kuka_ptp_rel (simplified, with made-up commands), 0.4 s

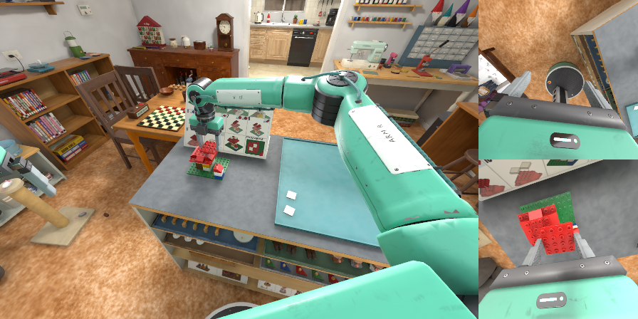R joints 101 13 -104 72 -76 83 88, 679 -21 138, -1 0 -100, -52 -86 1, 63. L joints 114 77 -90 124 108 -106 73, 416 380 264, -1 0 -100, 39 -92 0, 110. Torso joints 625. Base. Camera 136 -16 561, 71 -16 -68, -22 -98 0

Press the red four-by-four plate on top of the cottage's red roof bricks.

R: PTP_REL {A1 -2.83, A2 -5.24, A3 -0.04, A4 -8.29, A5 -0.99, A6 -0.83, A7 -6.45}
R: GRIP(52.8)
L: PTP_REL {A1 0.04, A2 -0.08, A3 0.02, A4 0.07, A5 0.05, A6 -0.02, A7 0.15}
